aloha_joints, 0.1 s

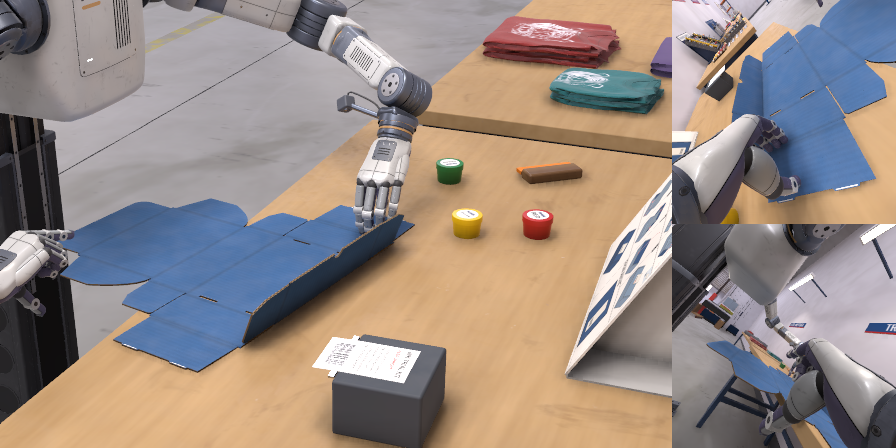R joints -46 31 28 108 132 -93 -105, 188 -274 852, 13 79 -60, 10 59 80, 72, tips 15 -12 123, 15 105 124, 6 44 75, -10 40 67, -21 39 60. L joints 59 45 -75 88 101 -58 -60, 522 154 817, 1 0 -100, -1 100 0, 53, tips 15 -13 124, 21 -80 125, 4 -80 125, -12 -81 122, -28 -83 109. Torso joints 693. Base. Camera 1137 -1439 1571, -36 84 -41, 92 39 0
[1.026, 0.791, -1.317, 1.529, 1.758, -1.019, -1.045, 0.55, 0.015, -0.013, 0.124, 0.021, -0.080, 0.125, 0.004, -0.080, 0.125, -0.012, -0.081, 0.122, -0.028, -0.083, 0.109, -0.809, 0.546, 0.487, 1.892, 2.299, -1.627, -1.831, 0.74, 0.015, -0.012, 0.123, 0.015, 0.105, 0.124, 0.006, 0.044, 0.075, -0.010, 0.040, 0.067, -0.021, 0.039, 0.060, 0.693, 0.000, 0.000, 0.000]

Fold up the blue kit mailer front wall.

[0.997, 0.777, -1.314, 1.485, 1.783, -1.010, -1.103, 0.39, 0.009, -0.020, 0.124, 0.021, -0.080, 0.126, 0.004, -0.079, 0.126, -0.012, -0.081, 0.122, -0.028, -0.083, 0.109, -0.734, 0.510, 0.330, 1.712, 2.283, -1.700, -1.991, 0.74, 0.015, -0.012, 0.123, 0.015, 0.105, 0.124, 0.006, 0.044, 0.074, -0.010, 0.040, 0.067, -0.021, 0.039, 0.059, 0.692, 0.000, 0.000, 0.000]
